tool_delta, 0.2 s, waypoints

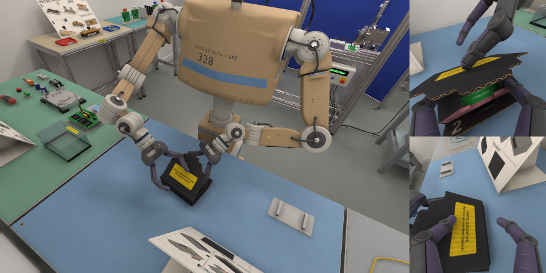R -65 591 401, 63 68 -38, -66 21 -72, 76, tips 0 -49 146, 0 44 146. L -25 634 451, -70 58 -41, -50 0 86, 103, tips 0 59 146, 0 -60 146. Base. Camera 682, 4 69 72, 100 -6 0

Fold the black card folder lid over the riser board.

R499499500500500500498t500503500i500500500 L498505484505500496497t500500500i500502500
